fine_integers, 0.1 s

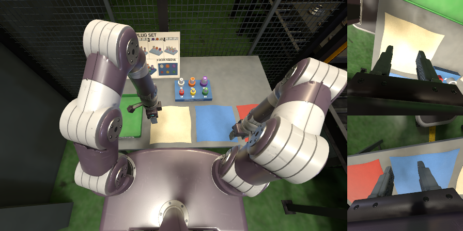R 263 -326 142, 0 0 -100, -5 100 0, 51. L 355 101 190, 0 0 -100, 99 17 0, 50. Base. Head 0 63. Camera 5 -1 893, 45 0 -89, 0 -100 0
26273,-32628,14198,820,-31364,53,5149,35493,10078,18953,20280,23982,73,5018,0,0,0,-2,11013

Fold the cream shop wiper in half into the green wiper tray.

28194,-30610,13996,3150,-31294,47,5149,35819,10204,17973,20418,23722,53,5019,-7,3,-3,-9,11011
